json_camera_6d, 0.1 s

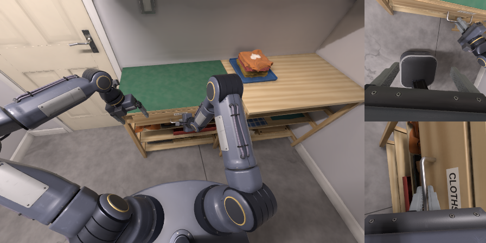R -8 0 921, -43 -6 90, -10 -99 -11, 10. L -218 -15 625, 26 53 81, 96 -26 -13, 107. Base. Head -7 54. Camera 1452, 0 -58 -81
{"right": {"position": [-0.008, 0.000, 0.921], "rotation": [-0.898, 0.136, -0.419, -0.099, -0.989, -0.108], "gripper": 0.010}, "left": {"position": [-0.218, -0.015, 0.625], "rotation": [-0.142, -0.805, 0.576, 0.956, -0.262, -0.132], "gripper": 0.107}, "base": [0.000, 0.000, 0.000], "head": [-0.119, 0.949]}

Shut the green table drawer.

{"right": {"position": [-0.010, -0.012, 0.929], "rotation": [-0.898, 0.140, -0.418, -0.099, -0.988, -0.118], "gripper": 0.000}, "left": {"position": [-0.218, -0.015, 0.626], "rotation": [-0.142, -0.805, 0.576, 0.956, -0.263, -0.132], "gripper": 0.107}, "base": [0.000, 0.000, 0.000], "head": [-0.119, 0.949]}
